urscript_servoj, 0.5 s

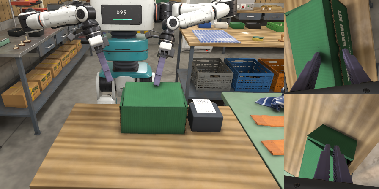R joints 88 29 -79 100 -96 78 146, 508 -23 1019, 23 32 -92, -93 -19 -30, 8. L joints 109 59 -112 131 -109 60 -16, 449 170 974, 43 -22 -88, -90 1 -44, 51. Torso joints 381. Base. Camera 1340 112 1387, -88 0 -47, -1 100 1
servoj([1.5440, 0.5123, -1.3762, 1.7381, -1.6754, 1.3644, 2.5551]) # right
rq_move(240) # right
servoj([1.9016, 1.0255, -1.9575, 2.2864, -1.8949, 1.0400, -0.2741]) # left
rq_move(153) # left
set_torso([0.381])
set_base([0.000, 0.000, 0.0000])

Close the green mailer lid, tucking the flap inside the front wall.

servoj([1.4737, 0.5363, -1.2933, 1.4131, -1.3963, 1.2898, 2.5700]) # right
rq_move(237) # right
servoj([1.8817, 0.9784, -1.9670, 2.1884, -1.7360, 1.0456, -0.3685]) # left
rq_move(154) # left
set_torso([0.380])
set_base([0.000, 0.000, 0.0001])
